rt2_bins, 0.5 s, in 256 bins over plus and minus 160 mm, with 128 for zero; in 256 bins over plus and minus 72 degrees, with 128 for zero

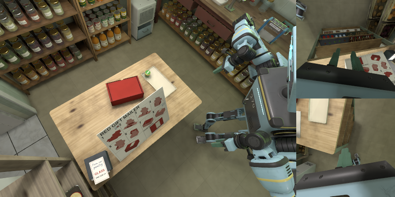R 378 -212 195, 33 0 -94, -32 -94 -11, 0. L 417 263 197, 34 1 -94, 81 50 30, 34. Base. Camera 852 395 950, -5 -41 -91, -99 -11 10

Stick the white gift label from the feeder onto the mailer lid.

0 128 128 128 128 128 128 255 128 128 128 128 128 128 177 143 198 111
